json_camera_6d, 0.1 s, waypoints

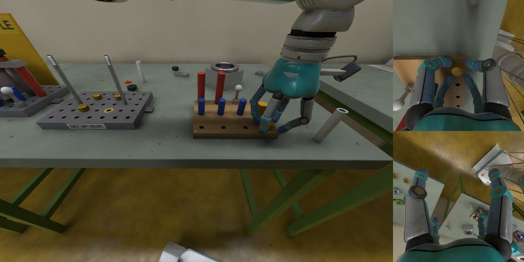R 491 -128 -106, 1 76 65, -95 -20 24, 126, tips 0 -73 123, 72 0 123, 0 72 123, -72 0 123. L 161 -18 287, 0 75 66, 70 47 -54, 36, tips 0 25 123, 25 0 123, 0 -25 123, -25 0 123. Base. Camera 1029, 0 -75 -66
{"right": {"position": [0.491, -0.128, -0.106], "rotation": [-0.309, 0.625, -0.717, -0.951, -0.195, 0.240], "gripper": 0.126, "thumb": [0.000, -0.073, 0.123], "index": [0.072, 0.000, 0.123], "middle": [0.000, 0.072, 0.123], "ring": [-0.072, 0.000, 0.123]}, "left": {"position": [0.161, -0.018, 0.287], "rotation": [0.718, -0.458, 0.524, 0.696, 0.470, -0.542], "gripper": 0.036, "thumb": [0.000, 0.025, 0.123], "index": [0.025, 0.000, 0.123], "middle": [0.000, -0.025, 0.123], "ring": [-0.025, 0.000, 0.123]}, "base": [0.000, 0.000, 0.000]}

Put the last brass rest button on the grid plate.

{"right": {"position": [0.492, -0.128, -0.107], "rotation": [-0.310, 0.627, -0.715, -0.951, -0.205, 0.232], "gripper": 0.126, "thumb": [0.000, -0.073, 0.123], "index": [0.072, 0.000, 0.123], "middle": [0.000, 0.072, 0.123], "ring": [-0.072, 0.000, 0.123]}, "left": {"position": [0.160, -0.017, 0.288], "rotation": [0.716, -0.462, 0.523, 0.698, 0.470, -0.541], "gripper": 0.036, "thumb": [0.000, 0.025, 0.123], "index": [0.025, 0.000, 0.123], "middle": [0.000, -0.025, 0.123], "ring": [-0.025, 0.000, 0.123]}, "base": [0.001, 0.000, 0.000]}
